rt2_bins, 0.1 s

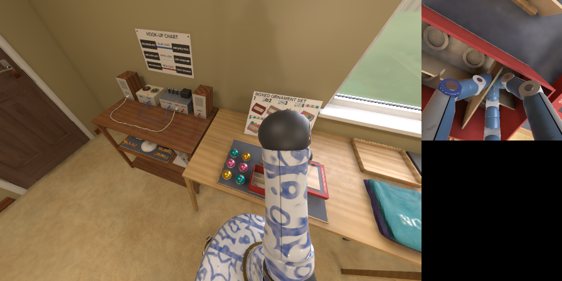R 452 -30 70, 11 0 -99, 1 -100 0, 0, tips 0 -8 146, 5 4 145, -5 4 145. Base. Camera 13 179 760, 61 24 -75, 36 -93 0

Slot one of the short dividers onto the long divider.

0 128 128 128 128 128 128 255 128 120 133 138 134 136 118 134 136 128 128 128
